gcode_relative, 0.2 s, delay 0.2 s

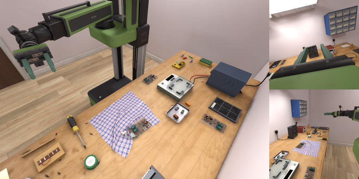R 619 454 369, 11 99 -7, 99 -11 0, 54. Camera 654 931 646, -51 -49 -70, -71 70 3

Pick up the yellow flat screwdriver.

G91 G1 X0.1 Y0.3 Z-20.0
